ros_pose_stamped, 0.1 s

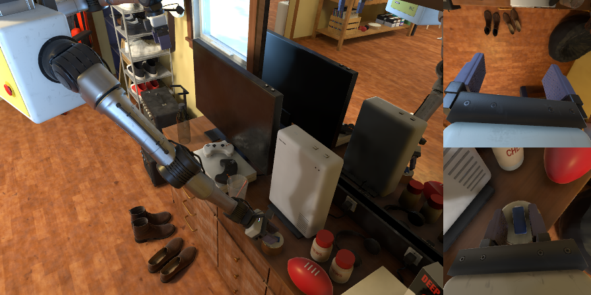R 356 -707 688, 37 -73 -57, -90 -44 -1, 36. L 462 -74 1226, 5 -15 -99, -46 -88 11, 94. Base. Camera -338 -1047 1697, 60 51 -62, 65 -76 0
right_pose: {position: {x: 0.3557, y: -0.7069, z: 0.6885}, orientation: {x: 0.752, y: -0.468, z: 0.396, w: 0.242}}
right_gripper: {position: 0.0360}
left_pose: {position: {x: 0.4616, y: -0.0742, z: 1.2264}, orientation: {x: 0.969, y: -0.233, z: 0.042, w: 0.068}}
left_gripper: {position: 0.0940}
base: {forward: 0.0000, left: 0.0000, turn_left: 0.000}

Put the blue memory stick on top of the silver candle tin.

right_pose: {position: {x: 0.3555, y: -0.7051, z: 0.6934}, orientation: {x: 0.752, y: -0.468, z: 0.396, w: 0.242}}
left_pose: {position: {x: 0.4616, y: -0.0742, z: 1.2265}, orientation: {x: 0.969, y: -0.233, z: 0.042, w: 0.068}}
base: {forward: 0.0001, left: 0.0002, turn_left: 0.000}
